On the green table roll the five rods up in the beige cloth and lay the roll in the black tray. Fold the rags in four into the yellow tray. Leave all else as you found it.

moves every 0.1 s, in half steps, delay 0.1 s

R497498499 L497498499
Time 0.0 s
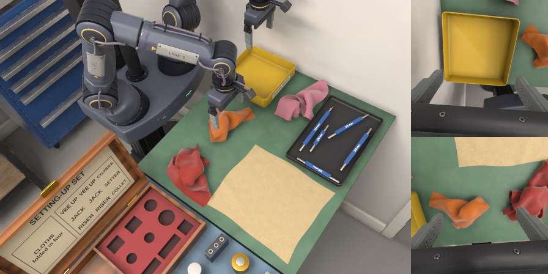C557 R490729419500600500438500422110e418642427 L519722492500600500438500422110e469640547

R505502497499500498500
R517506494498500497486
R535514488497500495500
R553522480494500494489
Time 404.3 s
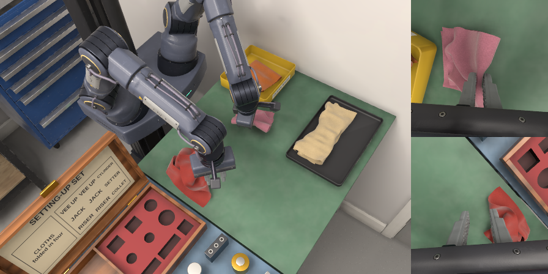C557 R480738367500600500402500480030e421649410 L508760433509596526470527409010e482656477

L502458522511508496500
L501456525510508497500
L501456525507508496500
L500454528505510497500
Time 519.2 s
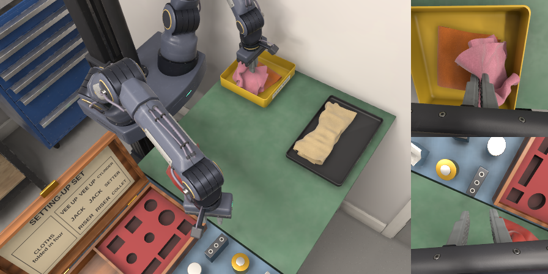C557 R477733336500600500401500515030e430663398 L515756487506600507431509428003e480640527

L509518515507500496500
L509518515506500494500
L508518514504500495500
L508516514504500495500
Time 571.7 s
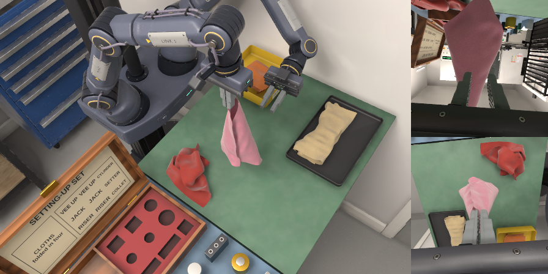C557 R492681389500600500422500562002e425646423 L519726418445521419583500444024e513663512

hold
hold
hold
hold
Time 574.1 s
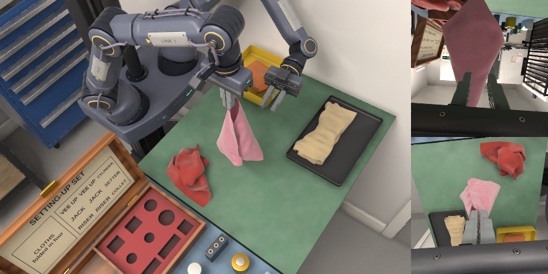C557 R492681389500600500422500562002e425646423 L519726418445521419583500444024e513663512

hold
hold
hold
hold
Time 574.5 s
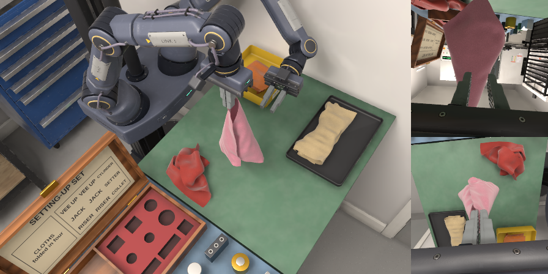C557 R492681389500600500422500562002e425646423 L519726418445521419583500444024e513663512

hold
hold
hold
hold
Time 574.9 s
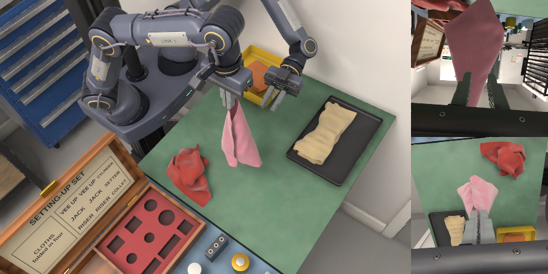C557 R492681389500600500422500562002e425646423 L519726418445521419583500444024e513663512

hold
hold
hold
hold
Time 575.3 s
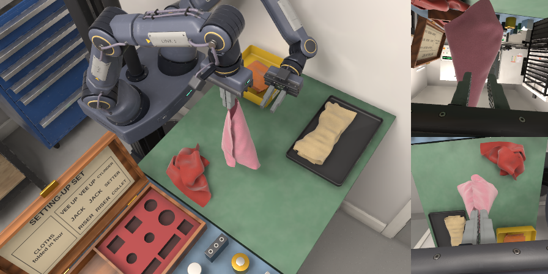C557 R492681389500600500422500562002e425646423 L519726418445521419583500444024e513663512

hold
hold
hold
hold
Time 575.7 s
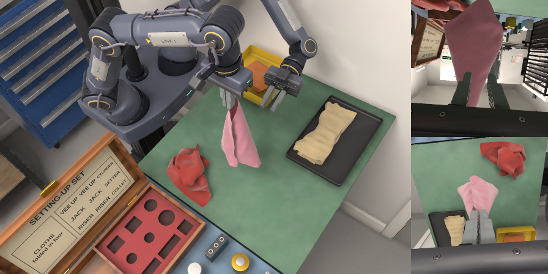C557 R492681389500600500422500562002e425646423 L519726418445521419583500444024e513663512

hold
hold
hold
hold
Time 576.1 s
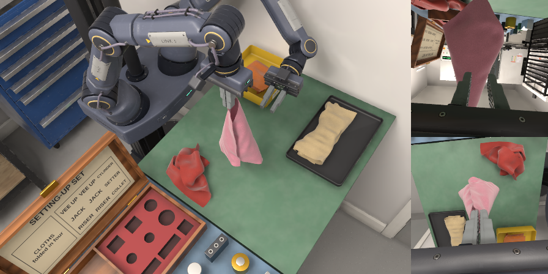C557 R492681389500600500422500562002e425646423 L519726418445521419583500444024e513663512

hold
hold
hold
hold
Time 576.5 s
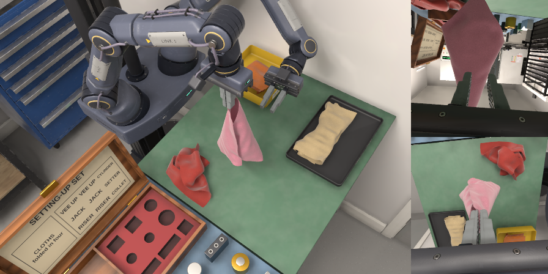C557 R492681389500600500422500562002e425646423 L519726418445521419583500444024e513663512

hold
R497498499497500502500 L497500499
R497498499491500505500 L495500496
R496498500487500510500 L491498494
R495496499480500514500 L489498490
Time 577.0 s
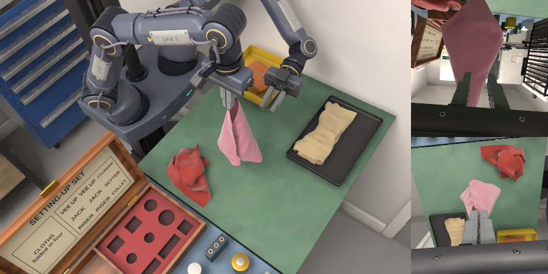C557 R492681389497600496422500562002e426646424 L519726418445521419583500444024e513663512

R496494498478500518500 L488498488
R495494499476500519500 L487498487
R495496496475500520500 L488498488
R493496497473498521500 L490498492
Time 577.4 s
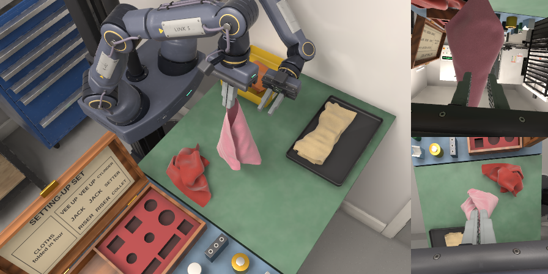C557 R492680388483596479422500562002e432649429 L516726415445521419583500444024e513663510

R493496497475500520500 L493500497
R495496499475500520500
R493496497476500519500
R496496498477500516500
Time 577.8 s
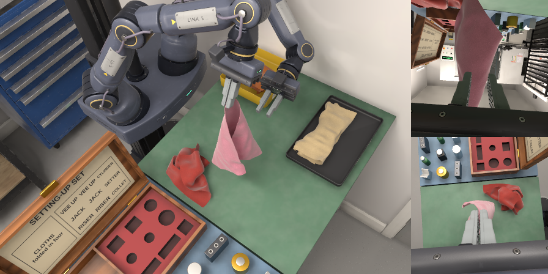C557 R491680388471589464422500562002e436650433 L516726414445521419583500444024e513663510

R495498499484500512500
R495498499489500509500
L497498499
R497498499
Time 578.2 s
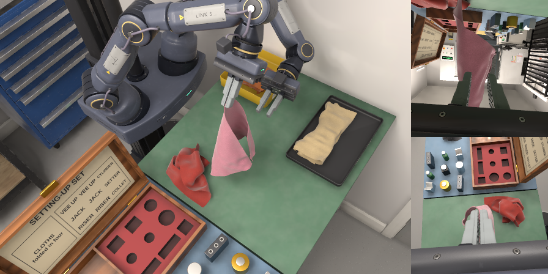C557 R491679387464582455422500562002e439652437 L516726414445521419583500444024e513663510

hold
hold
hold
hold
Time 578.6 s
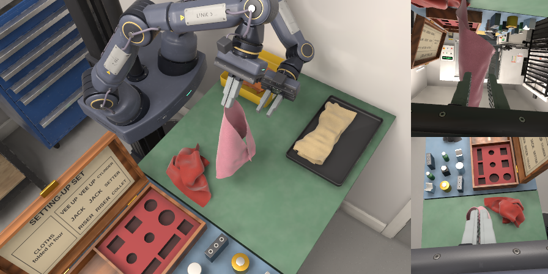C557 R491679387464582455422500562002e440652437 L516726414445521419583500444024e513663510

hold
hold
hold
hold
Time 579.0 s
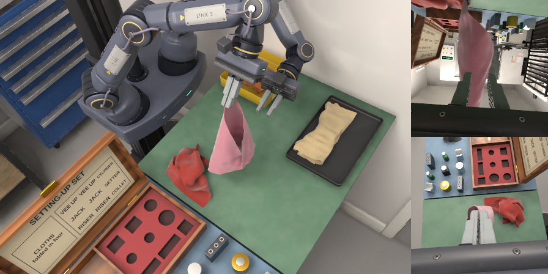C557 R491679387464582455422500562002e440652437 L516726414445521419583500444024e513663510

hold
hold
hold
hold
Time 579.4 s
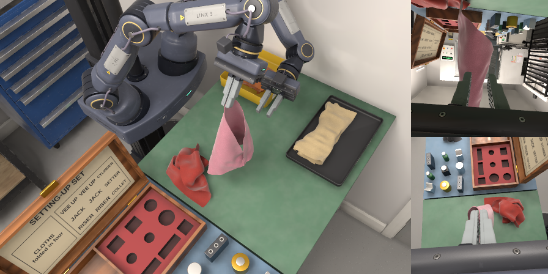C557 R491679387464582455422500562002e440652437 L516726414445521419583500444024e513663510

hold
hold
hold
hold
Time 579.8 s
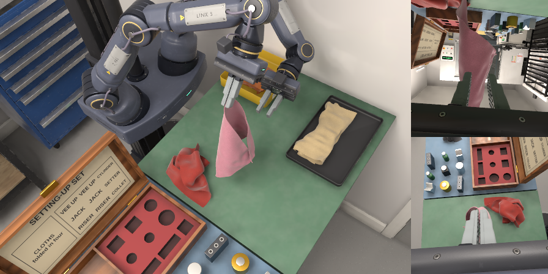C557 R491679387464582455422500562002e440652437 L516726414445521419583500444024e513663510

hold
hold
hold
hold
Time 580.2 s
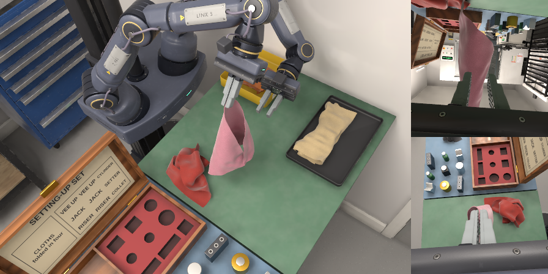C557 R491679387464582455422500562002e440652437 L516726414445521419583500444024e513663510

hold
hold
hold
hold
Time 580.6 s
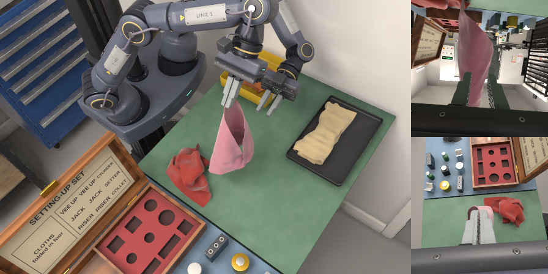C557 R491679387464582455422500562002e440652437 L516726414445521419583500444024e513663510

hold
hold
hold
hold
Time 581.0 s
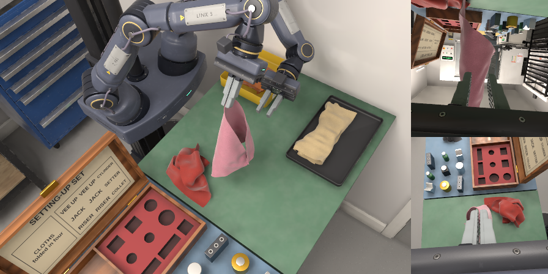C557 R491679387464582455422500562002e440652437 L516726414445521419583500444024e513663510

hold
R496500500500498500500
R496500500500496500500
R496498498500490500500
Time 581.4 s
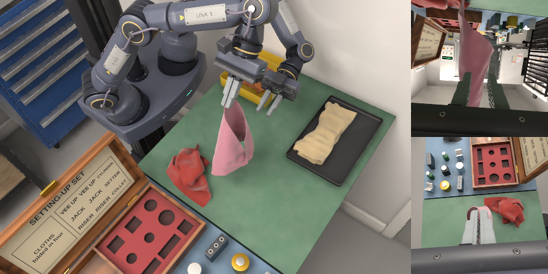C557 R491679387464582455421500562002e439652437 L516726414445521419583500444024e513663510

R496498498499484498500
R495498496499478498500
R492498495500474500500
R494500494500472500500e468480510
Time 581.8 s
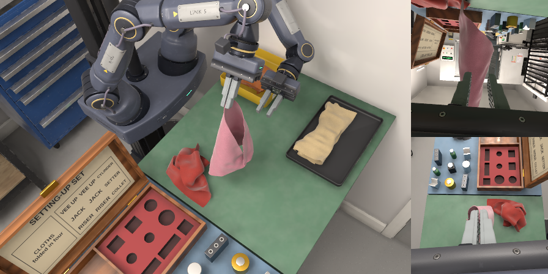C557 R490679387472582450413500549002e433648438 L516726414445521419583500444024e513663510

R494500494500472500500
R494498494500472500500
R494498494500474500500
R494498494500472500500
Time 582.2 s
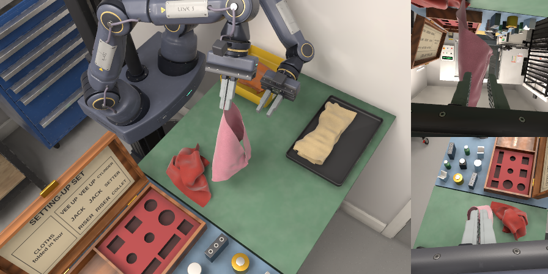C557 R490679385480582446406500534002e428645439 L516726414445521419583500444024e513663510

R494498494500472500500
R492498495499472498500
R492498495499472498500
R494498494500472500500
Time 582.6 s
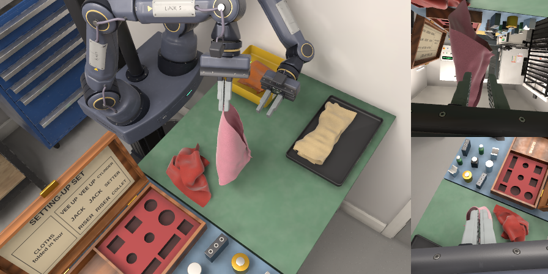C557 R489679384491582443401500515002e420641439 L516726414445521419583500444024e513663510

R494498494502472499500
R494500494502472499500
R494498494500472500500
R494498494500472500500
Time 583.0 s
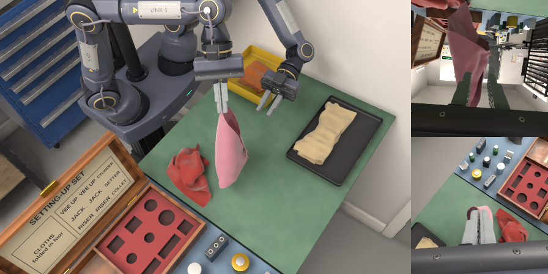C557 R488679383503582443400500495002e412638436 L516726414445521419583500444024e513663510

R495498496500472500500
R495498496500472500500
R496498498500472500500
R497498499500472500500
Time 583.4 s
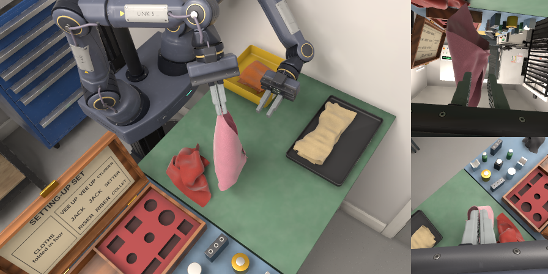C557 R488679382515582445404500473002e403637432 L516726414445521419583500444024e513663510

R500500500500472500500
R499500498500472500500
R499500498500472500500
R499498498502472499500
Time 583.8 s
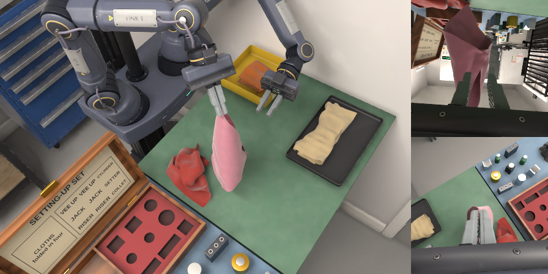C557 R488679381526582449411500455002e397636430 L516726414445521419583500444024e513663510

R500498500502472499500
R500498500499472498500
R500498500499472498500
R499498498500472500500
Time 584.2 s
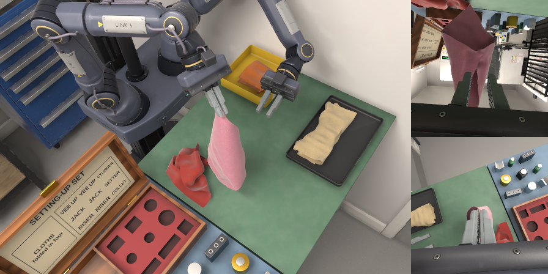C557 R489679381535582454420500440002e393637427 L516726414445521419583500444024e513663510

R499498498500472500500
R500498500500472500500
R498498501500474500500
R500498500500474500500
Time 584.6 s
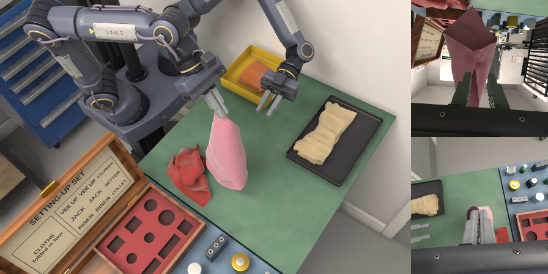C557 R489679381544582463435500424002e388637425 L516726414445521419583500444024e513663510

R500498500500472500500
R500498500500472500500
R500500500502474499500
R500498500502476499500
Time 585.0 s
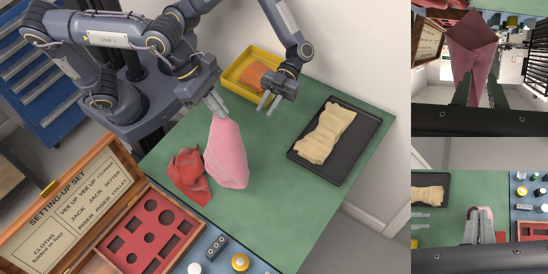C557 R490679380550582472451500413002e386638423 L516726414445521419583500444024e513663510

R500498500500480500500
R498498501500486500500
hold
R497498502499498498500
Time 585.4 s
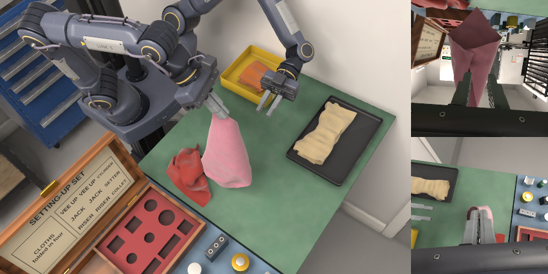C557 R490679380553582477460500408002e386638422 L516726414445521419583500444024e513663510

hold
hold
hold
hold
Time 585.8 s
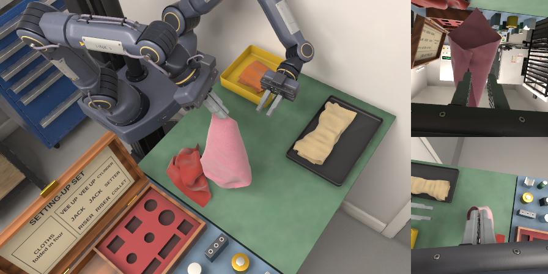C557 R490679380553582477460500408002e385638422 L516726414445521419583500444024e513663510

hold
hold
hold
hold
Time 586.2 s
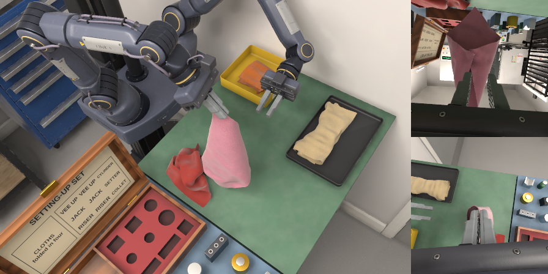C557 R490679380553582477460500408002e385638422 L516726414445521419583500444024e513663510

hold
hold
hold
hold
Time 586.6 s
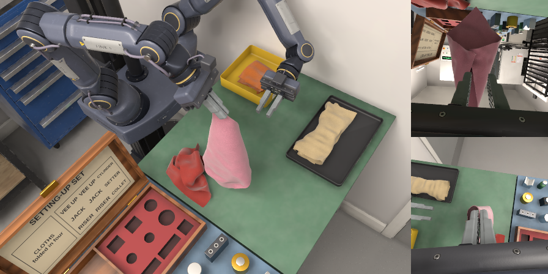C557 R490679380553582477460500408002e385638422 L516726414445521419583500444024e513663510

hold
hold
hold
hold
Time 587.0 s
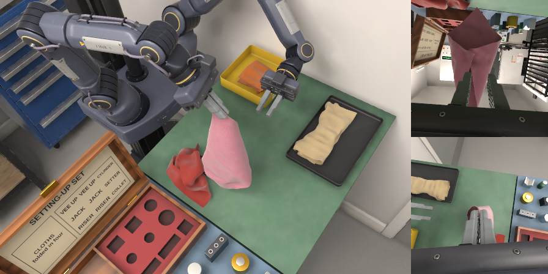C557 R490679380553582477460500408002e385638422 L516726414445521419583500444024e513663510

hold
hold
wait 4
R498498501504500500500
R498498501508500498500
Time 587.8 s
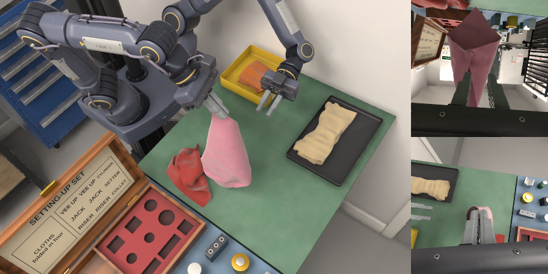C557 R490679380553582477460500408002e385638422 L516726414445521419583500444024e513663510

R499500503511500496500
R499498503516500492500
R499498503520500490500
R498498501522500489500
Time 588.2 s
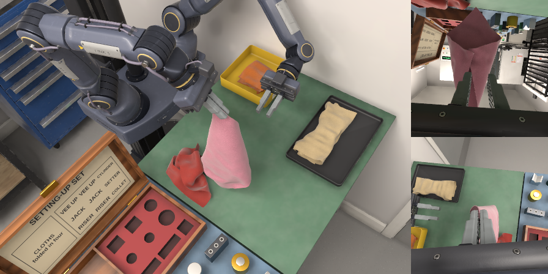C557 R490679380557581487460513409002e386638421 L516726414445521419583500444024e513663510

R499498503522500489500
R499498503524498490500
R499498503523498491500
R499498503523500491500
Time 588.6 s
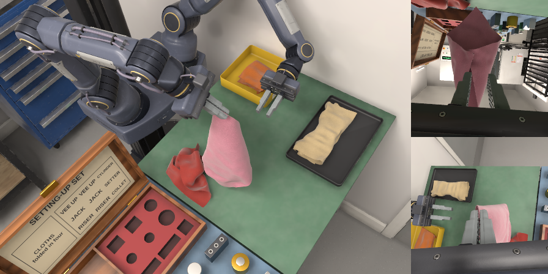C557 R490679380562579498462528412002e385638420 L516726414445521419583500444024e513663510

R498498504522500489500
R498498504522500489500
R499500503522500489500
R499500503521500492500
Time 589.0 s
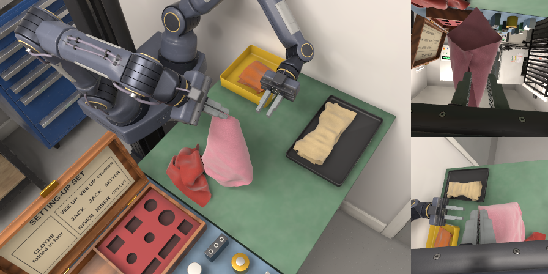C557 R490679381568573511465545418002e386639419 L516726414445521419583500444024e513663510

R499500503515500493500
R499498503510500497500
hold
R498498501502500499500
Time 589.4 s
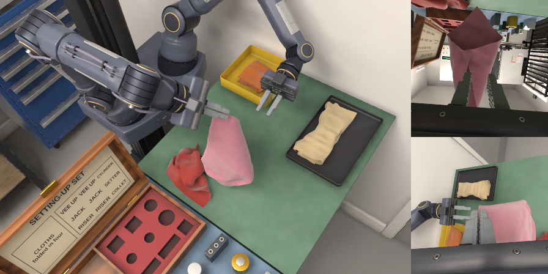C557 R491679381570570517467553422002e386639418 L516726414445521419583500444024e513663510

hold
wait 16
L495494499500502500500
L491490494500506500500
L486484485500512500500
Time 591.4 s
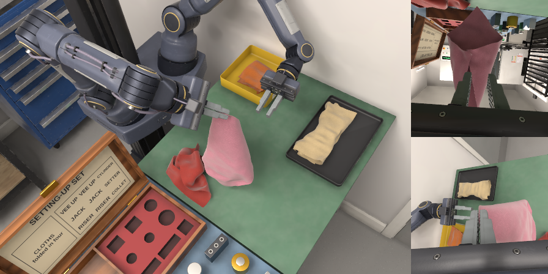C557 R491679381570569517467553422002e386639418 L515725414444521420582500443024e512663510

L482478478498514501500
L475472473498518501500
L474470472498520501500
L474472472498520501500
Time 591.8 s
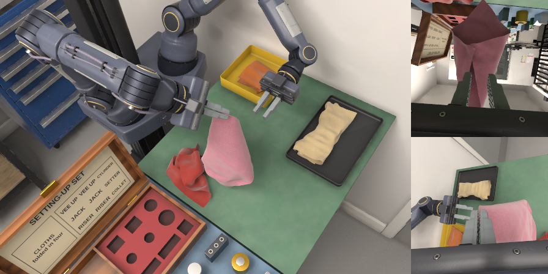C557 R491679381570569517467553422002e386639418 L512721409436520426575500434024e513665504

L475470471498520501500
L474470472498520501500
L474470472498520501500
L475472473498518501500
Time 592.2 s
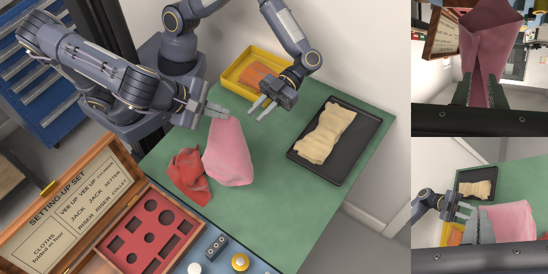C557 R491679381570569517467553422002e386639418 L507715403425519436565500424024e512667497

L478474476498516501503
L484480482498514501500
L488488488
L493492497498504501500
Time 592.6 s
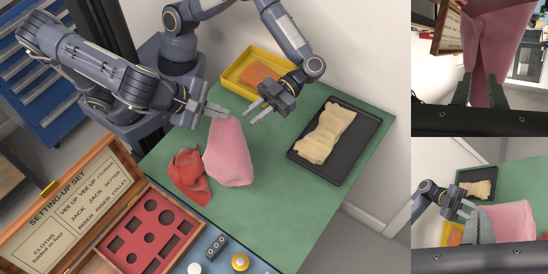C557 R490679381570569517467553422002e386639418 L503711398419518444557500418024e512670493

hold
L499498503500500500500
hold
hold
